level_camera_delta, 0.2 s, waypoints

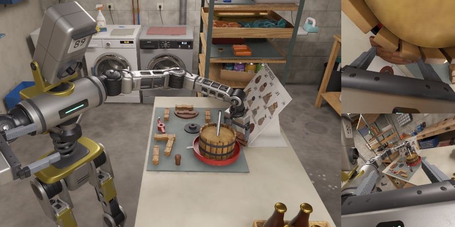R -321 423 546, 69 7 72, 68 25 -69, 110. L 313 777 1071, 13 98 12, -67 0 74, 103. Base. Camera 836, 0 53 85, 100 0 0

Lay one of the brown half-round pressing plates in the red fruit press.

R500500500 L492489537500516500490 B500500500
